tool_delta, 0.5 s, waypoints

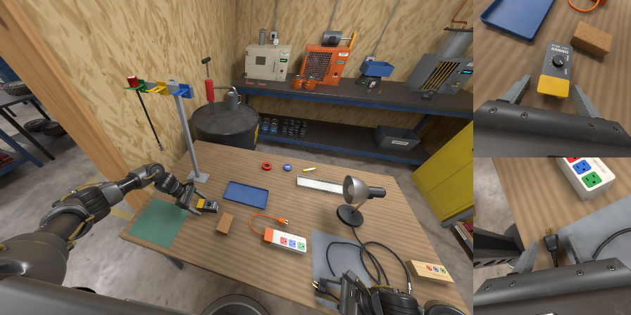R 302 715 93, -53 79 32, 52 0 86, 60. L -179 714 421, 66 74 -9, -14 0 -99, 82. Base. Camera 733, 0 68 73, 100 0 0

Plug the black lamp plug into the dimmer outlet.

R499500501500500500463 L500500500500500500462 B500500500
